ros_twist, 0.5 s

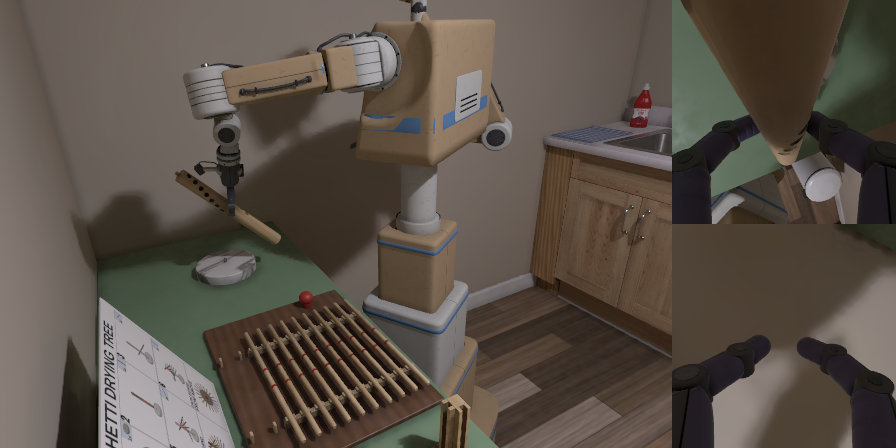R 358 -256 283, 89 11 -44, -7 99 11, 19, tips 0 -18 146, 0 17 146. L 423 312 230, 25 -12 -96, 70 -67 26, 29, tips 0 22 145, 0 -23 146. Base. Camera -462 1095 654, 52 -76 -39, -84 -55 -5

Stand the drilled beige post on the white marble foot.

right_twist: {linear: {x: 0.000, y: 0.000, z: 0.000}, angular: {x: 0.00, y: 0.00, z: 0.00}}
right_gripper: {position: 0.019}
right_thumb: {thumb_x: 0.000, thumb_y: 0.000, thumb_z: 0.000}
right_index: {index_x: 0.000, index_y: 0.000, index_z: 0.000}
left_twist: {linear: {x: 0.070, y: -0.028, z: 0.033}, angular: {x: 0.38, y: -0.38, z: -0.39}}
left_gripper: {position: 0.014}
left_thumb: {thumb_x: 0.000, thumb_y: 0.000, thumb_z: 0.000}
left_index: {index_x: 0.000, index_y: 0.000, index_z: 0.000}
cmd_vel: {linear: {x: 0.000, y: 0.000}, angular: {z: 0.000}}
